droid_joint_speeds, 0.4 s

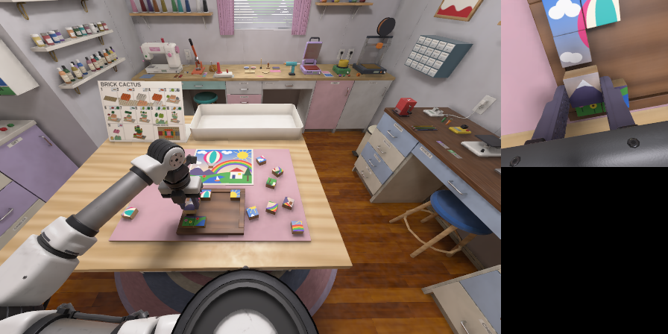R joints -90 87 83 126 88 98 147, 585 175 75, 0 -1 -100, -6 -100 1, 35. Torso joints 644. Base. Camera 251 -5 578, 70 -5 -71, -7 -100 0

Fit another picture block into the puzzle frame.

[-0.01, -0.01, 0.01, 0.00, 0.01, -0.01, 0.01, 0.73, 0.000, 0.000, 0.000, 0.000]
